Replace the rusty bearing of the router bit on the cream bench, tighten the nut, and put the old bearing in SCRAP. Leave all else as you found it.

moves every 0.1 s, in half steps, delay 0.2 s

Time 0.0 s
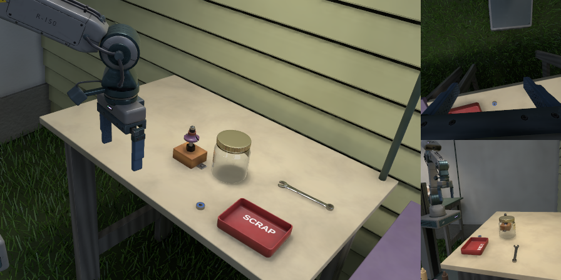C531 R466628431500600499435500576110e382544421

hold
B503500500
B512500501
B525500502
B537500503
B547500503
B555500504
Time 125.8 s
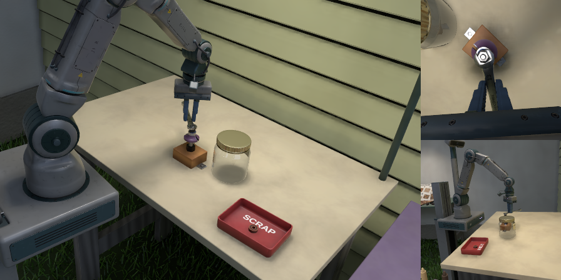C531 R500664541499600499400499490015e453553490

R514500503501516498500
hold
hold
R516500503502512496500
R516500503502516496500
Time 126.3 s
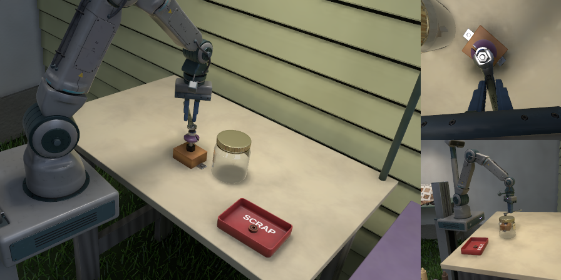C531 R501664541498600499400498495016e453553490

R516500503502514496500
hold
hold
R516498503502514496500
R519498502502518496500
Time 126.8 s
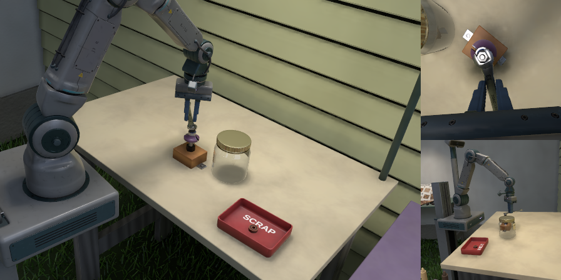C531 R501664541498600499400498499016e454553491

hold
hold
hold
R517498502502512496500
R517498502502516496500
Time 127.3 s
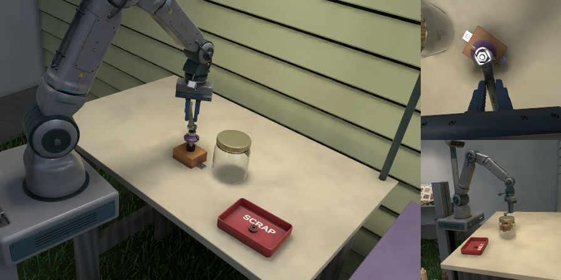C531 R502664541498600499400498504016e454553491

R517498502
R515498501502510496500
hold
hold
R517498502502514496500
R517498502502516496500
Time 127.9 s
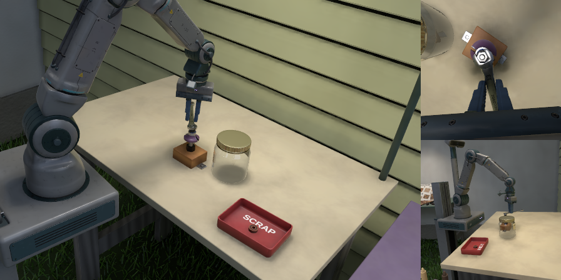C531 R502664541498600499400498507016e454553491

R519498502502514496500
hold
hold
R521498502503514495500
R521498502503518495500
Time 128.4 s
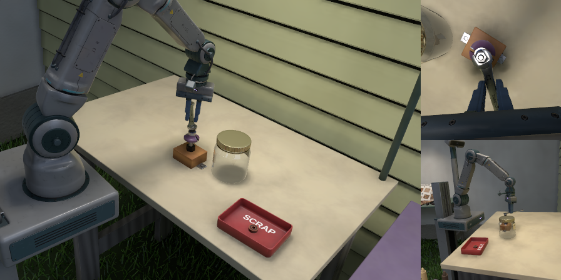C531 R502664541497600499401497511017e454553491

R523498502501516494500
hold
hold
R519498502503500495500
R514498503503488495500
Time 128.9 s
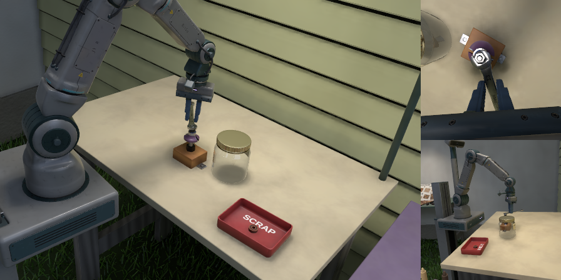C531 R502664541497600499401497515018e454553492

R508498502503482495500
R504498502503482495500
R500498500502480496500
R496496498501482498500
R495484502501486498500
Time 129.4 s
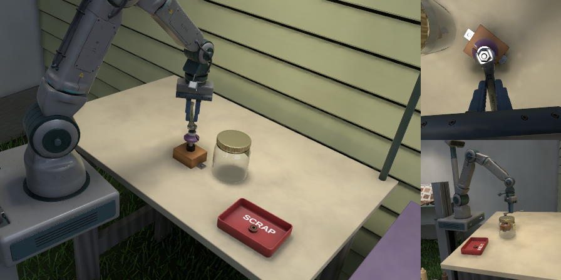C531 R502664541499600500400499497014e453553490

R495468506500496500500
R497444512500518500500
R504428511500536500500
R534440490500546500500
R568464469499550502500
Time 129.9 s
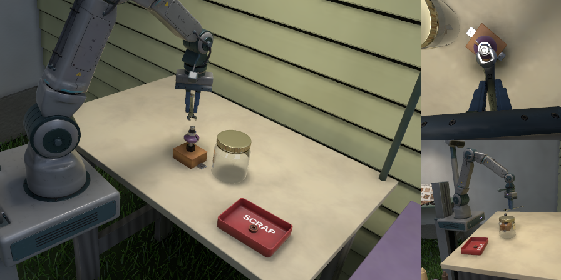C531 R502653543500600500400500505014e448550488

R589486454499552502500
R593496450500552500500
R591500449501552498500
R591500449500552500500
R591500449500552500500
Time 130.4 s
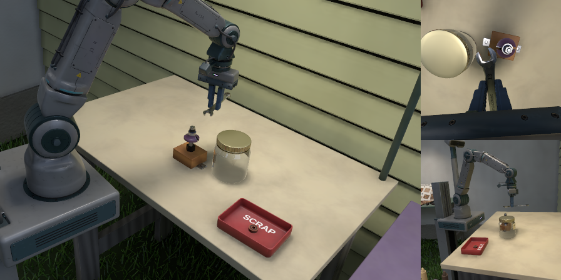C531 R523648531500600500414500552014e456553488

R591500449500552500500
R591500451500552500500
R591502451500552500500
R591508451501552498500
R591514451501552498500
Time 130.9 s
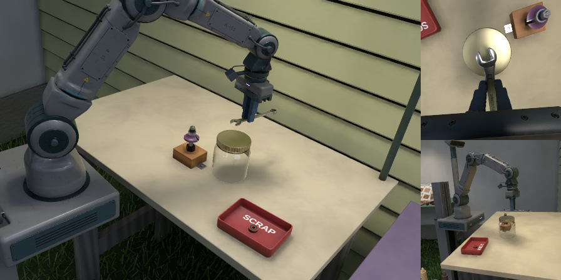C531 R548648517499600500450499586014e470562489

R588522451498550499500
R585532452498550499500
R579548456500552500500
R573560460501552498500
R563574466501552498500
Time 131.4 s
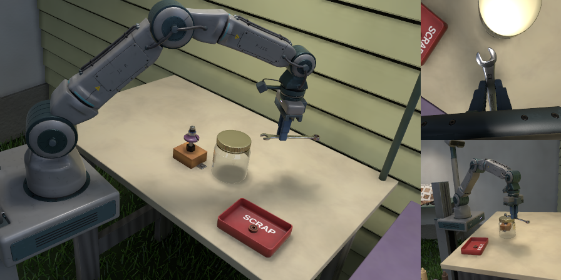C531 R572656504499600500497500600014e488577489

R551582473500552500500
R536592480500552500500
R526596484501550498500
R515592492501548498500
R509582495500542500500
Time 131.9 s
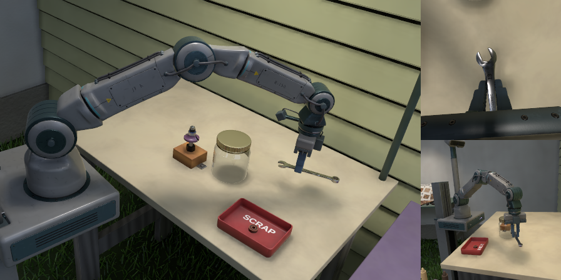C531 R584680497500600500544500590014e500596489

R503560499500526500500
R500536500
R498514499498502499500
hold
hold
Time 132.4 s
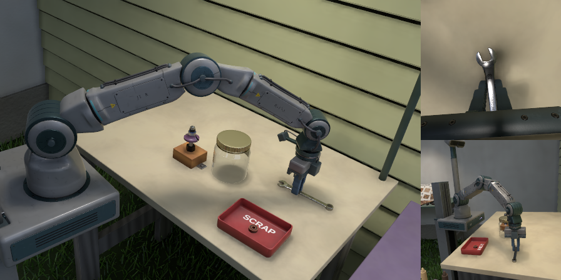C531 R585694497500600500562500578014e503603491

R500502500500500500516
hold
hold
hold
R498498499500498500540
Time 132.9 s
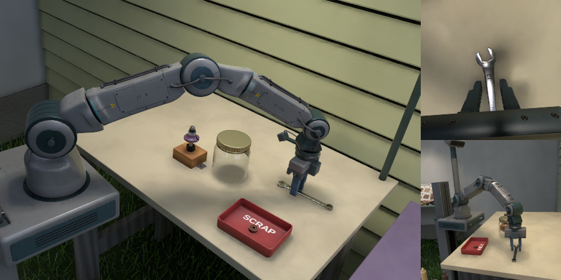C531 R585694497500600500562500578030e503603491

R498484499
R500462500
R500436500
R500420500
R500414500
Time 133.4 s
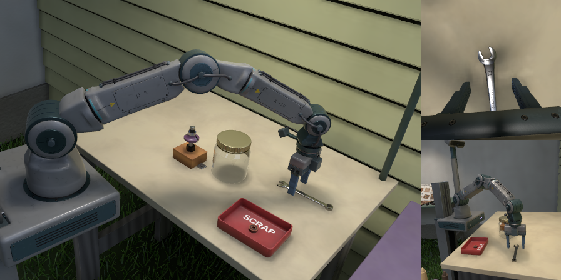C531 R585686497500600500562500579070e502599491

R500420500
R500438500
R500456500
R500478500
hold
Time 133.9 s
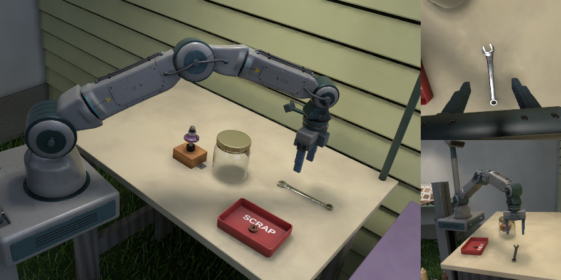C531 R585667496500600500562500578070e499593489

hold
hold
hold
hold
hold
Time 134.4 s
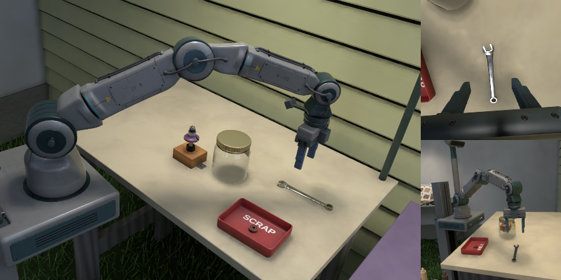C531 R585666496500600500562500578070e499593489

hold
hold
hold
hold
hold
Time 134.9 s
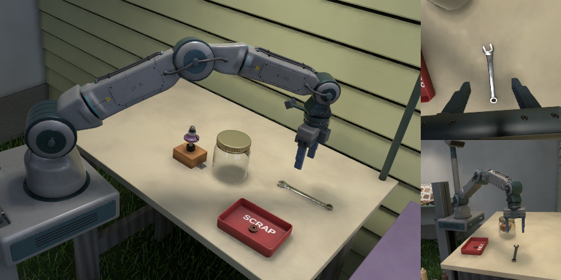C531 R585666496500600500562500579070e498593489

done
